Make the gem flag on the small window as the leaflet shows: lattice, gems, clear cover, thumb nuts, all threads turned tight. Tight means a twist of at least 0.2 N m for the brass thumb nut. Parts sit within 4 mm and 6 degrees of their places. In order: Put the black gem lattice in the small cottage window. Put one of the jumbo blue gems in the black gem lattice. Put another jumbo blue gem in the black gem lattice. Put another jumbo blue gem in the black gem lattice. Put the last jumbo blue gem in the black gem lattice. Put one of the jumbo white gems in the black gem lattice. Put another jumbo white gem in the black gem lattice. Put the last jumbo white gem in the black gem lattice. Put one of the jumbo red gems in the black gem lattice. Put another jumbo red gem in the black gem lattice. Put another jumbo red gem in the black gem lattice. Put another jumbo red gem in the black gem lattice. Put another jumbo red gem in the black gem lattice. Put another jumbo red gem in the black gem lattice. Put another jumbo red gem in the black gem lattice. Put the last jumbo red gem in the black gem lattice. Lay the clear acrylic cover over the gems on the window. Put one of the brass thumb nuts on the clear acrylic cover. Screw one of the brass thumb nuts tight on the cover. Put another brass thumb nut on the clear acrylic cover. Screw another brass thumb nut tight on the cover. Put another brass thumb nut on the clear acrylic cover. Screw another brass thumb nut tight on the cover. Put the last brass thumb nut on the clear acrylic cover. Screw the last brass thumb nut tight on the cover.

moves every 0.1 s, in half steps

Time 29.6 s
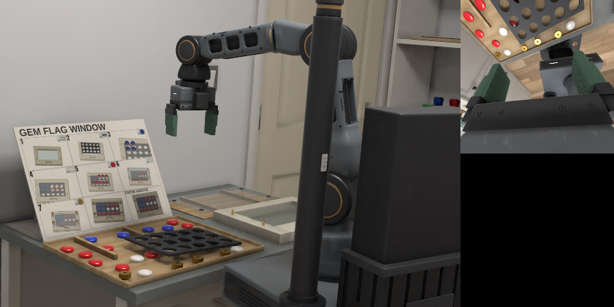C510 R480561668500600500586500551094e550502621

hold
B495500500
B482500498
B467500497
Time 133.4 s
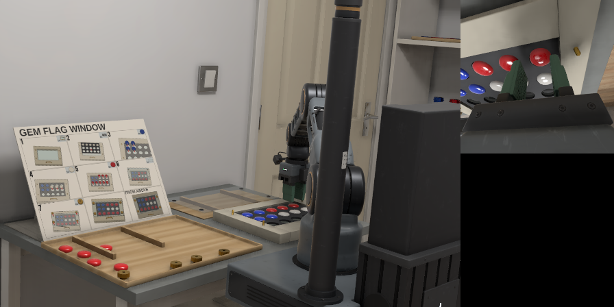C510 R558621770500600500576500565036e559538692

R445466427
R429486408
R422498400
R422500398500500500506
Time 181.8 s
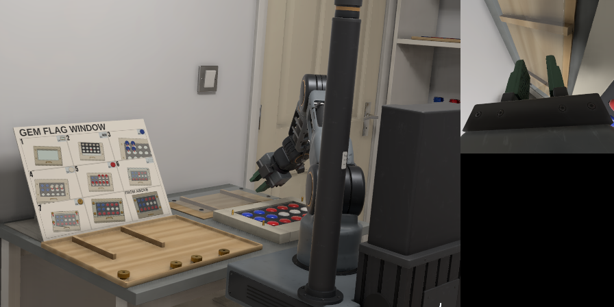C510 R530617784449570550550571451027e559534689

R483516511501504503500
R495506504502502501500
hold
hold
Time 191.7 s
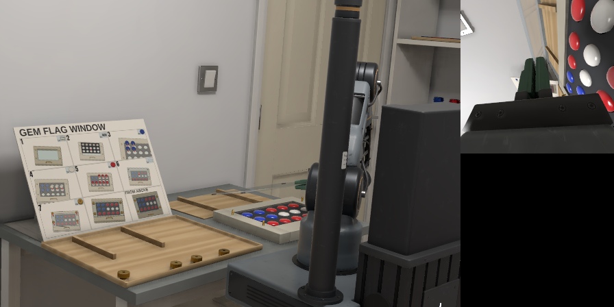C510 R562607754434522572515597484002e580523677

R560506442506500506500
R549518451503502507500
R536526464502500504500
R524526475
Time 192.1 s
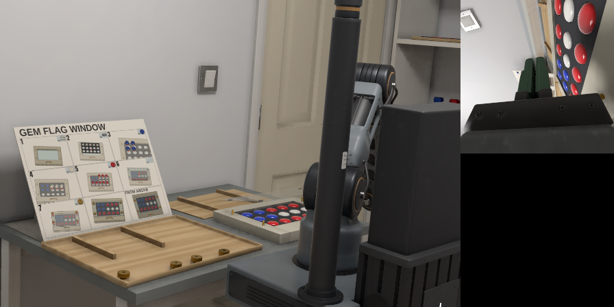C510 R573610743433518572513598487002e588525674

R511516488501500503500
hold
R500500500
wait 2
R502504501
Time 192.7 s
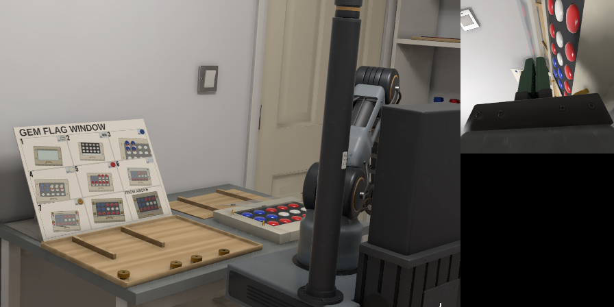C510 R574612741433518572512598487002e590526675

R502510501502500504500
R500512500501500503500
R500512500500500500500
R500512500497500498500
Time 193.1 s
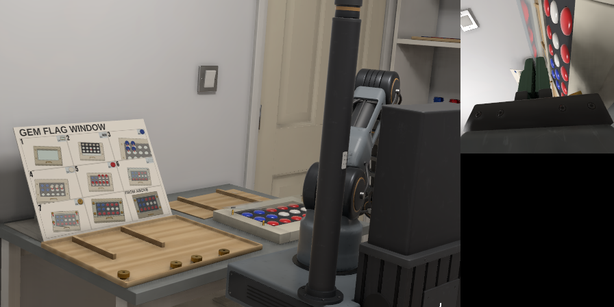C510 R574615742433518572512598487002e590528677

R501512498493500496500
R501512498491500492500
R502514497488500489500
R502516497483500486500
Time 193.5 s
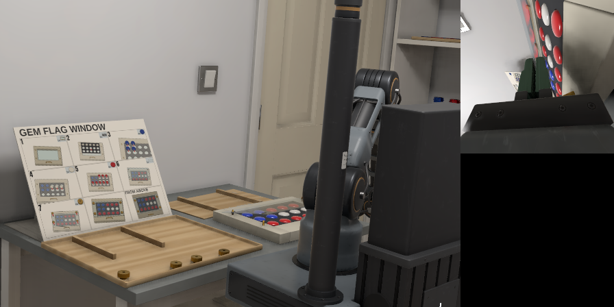C510 R574617741434525571517597482002e590528676

R501514498479500484500
R501512498479500484500
R501512498479500484500
R501510498481500485500
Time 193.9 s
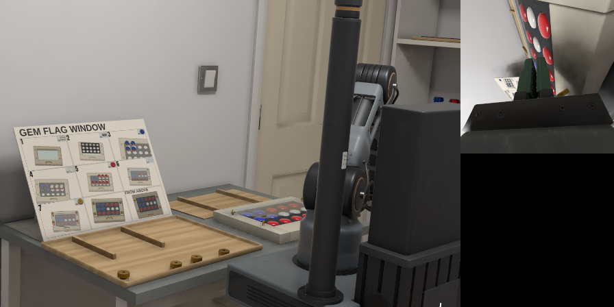C510 R575620741438540568527592471004e587524674

R501508498483500486500
R500506500487500491500
hold
hold
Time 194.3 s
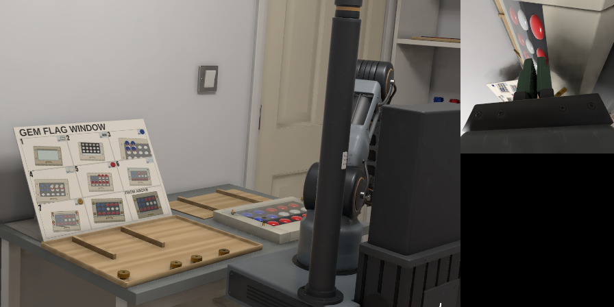C510 R575621741441549564533587464005e586522673

R498504499494500498500
R498508499492500494500
R498510499490500493500
R498510499488500492511
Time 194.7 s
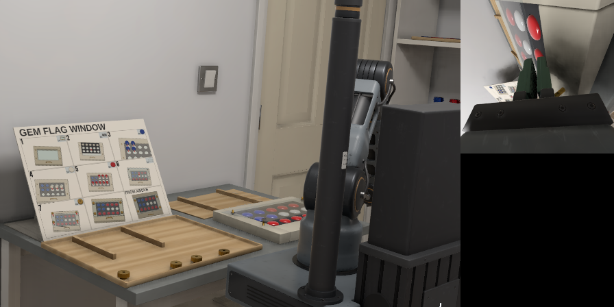C510 R575622741443552563535585462005e585522673

R497504501488498492500
R495498504488498489500
R497498501484500487500
R499500497481500485500
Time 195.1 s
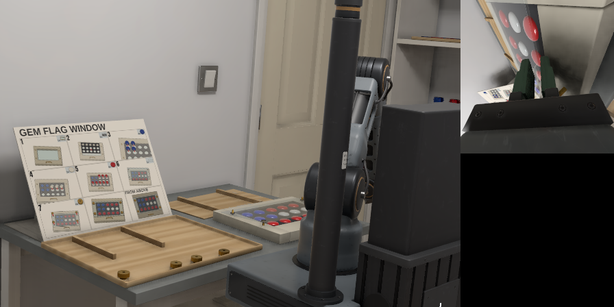C510 R574622741446561559541579455017e582520671

R503502495481500485500
R502498497482500483511
R503482499489500488500
R502470497493500493500
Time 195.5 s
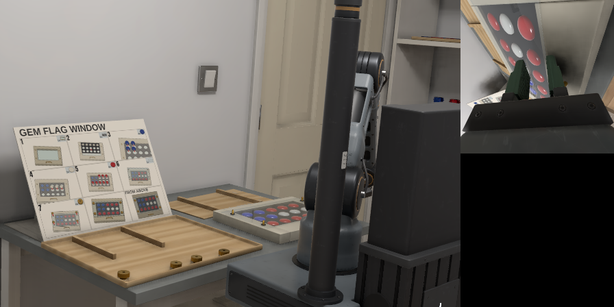C510 R575621740454573551549569446027e579517668

R500462500
R499466502
R499480502
hold
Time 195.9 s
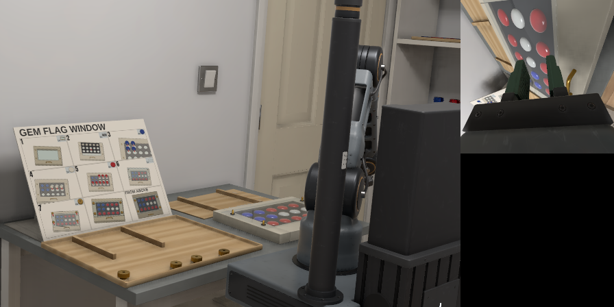C510 R575614740455574550550567445027e577514664

hold
hold
R485500490499492497500
R468500476500484493500
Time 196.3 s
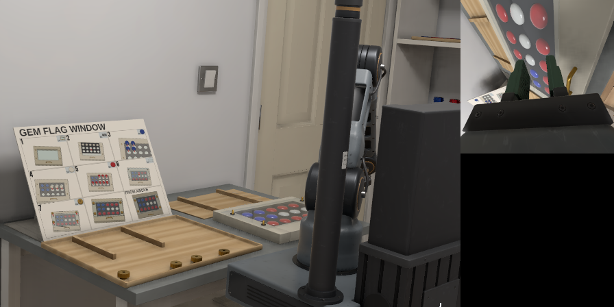C510 R573614739454575548553566447027e576513664

R444500458500472486500
R423502442499462480508
R406502425499454476500
R396502414499448473500
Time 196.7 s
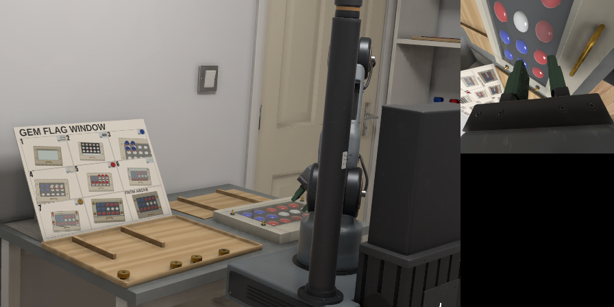C510 R555615726454582534575556466034e569509658

R397502410500446471500
R399504409500446471500
R403502407499446473500
R405502404498448474500
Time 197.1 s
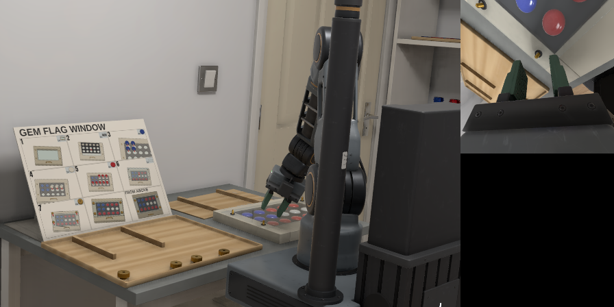C510 R533615706463591517593538500035e560504646

R410502400498450474500
R414502398500450474500
R418500393499450476500
R422500390498452474500
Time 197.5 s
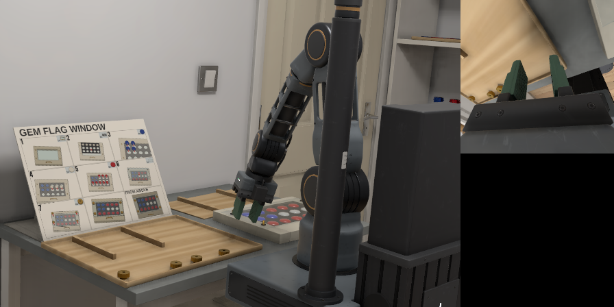C510 R515616684477597506592519535035e555502636

R427500389498454474500
R428502388498454477500
R430504389497456479500
R432510397499460480500
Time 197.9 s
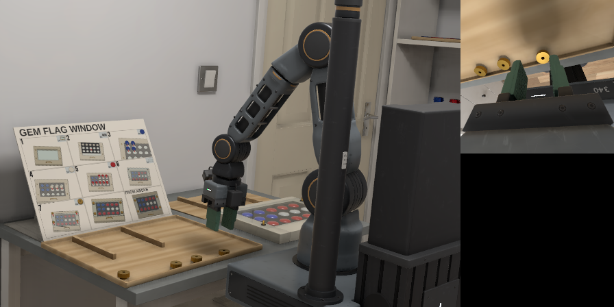C510 R499617661494600501578504563035e551502632

R439524414498472484500
R447536431498484492500
R463538454498494496500
R476532472
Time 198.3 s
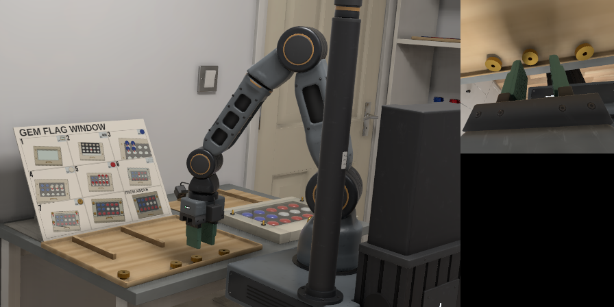C510 R489624648501600500570499571035e539505632

R486518486
hold
R500500500499500502500
hold
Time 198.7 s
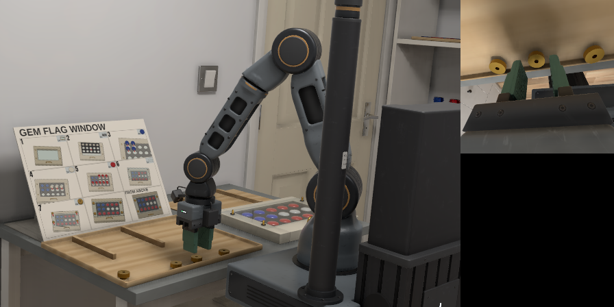C510 R488625647500600500570500571035e536506633

hold
R498514499
R499526497
R499530497
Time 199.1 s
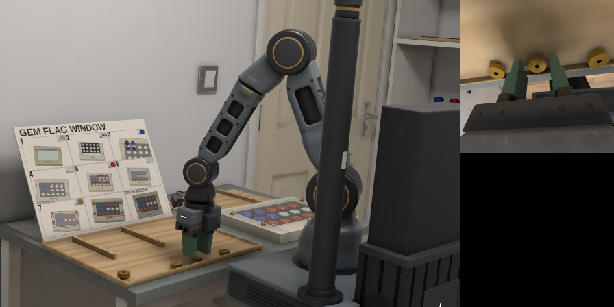C510 R488629647500600500570500571035e533507633

R501526498
hold
R500504500
hold
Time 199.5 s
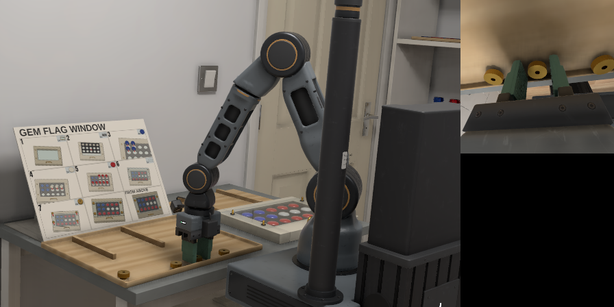C510 R488631646500600500570500571035e530509634

R500500500500500500485
hold
R500500500
hold
hold
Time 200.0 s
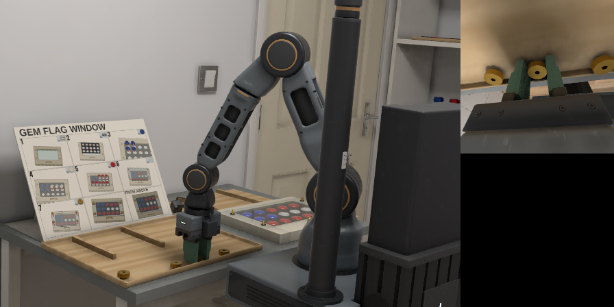C510 R488631646500600500570500571025e530509634

hold
hold
hold
R500486500
R500468500
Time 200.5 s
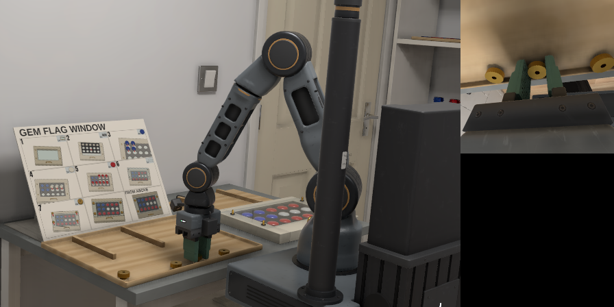C510 R488629646500600500570500571025e531508634

R501446503
R502434511500496500500
R509438537500482500500
R516452566500468500500
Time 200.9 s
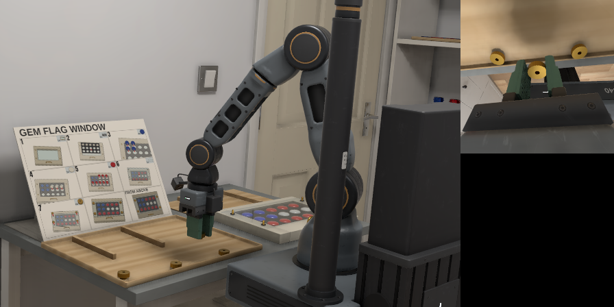C510 R489617652499600499564501577025e542504632

R523474592501456498500
R528492610501446498500
R530500618501442498500
R530502621500442500500
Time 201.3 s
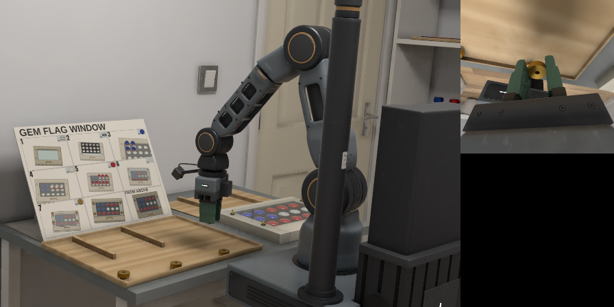C510 R496614675500600499529501596025e544504637

R530502621502442501500
R531502619503442499500
R530500621503440499500
R530502621502442501500
